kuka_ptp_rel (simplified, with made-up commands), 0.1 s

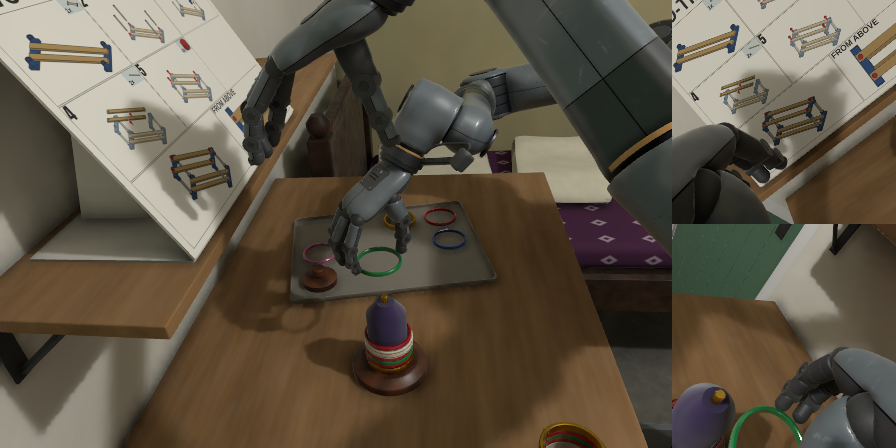R joints 68 33 -59 110 49 -79 52, 545 94 170, 0 0 -100, 84 55 0, 65, tips 16 4 124, 27 85 124, 6 87 125, -16 80 121. L joints 73 77 -27 109 82 -101 45, 557 266 432, 0 0 -100, -100 0 0, 96, tips 17 13 122, 29 -106 123, 6 -107 125, -18 -107 121. Torso joints 590. Camera 452 714 617, 20 -83 -53, -98 -16 -11

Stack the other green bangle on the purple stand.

R: PTP_REL {A1 1.14, A2 -2.23, A3 -0.92, A4 -1.52, A5 -0.57, A6 -0.63, A7 1.53}
R: GRIP(50.4)
L: PTP_REL {A1 -0.14, A2 0.04, A3 0.01, A4 0.10, A5 -0.02, A6 0.10, A7 0.03}
SET_torso({t1 0.8})
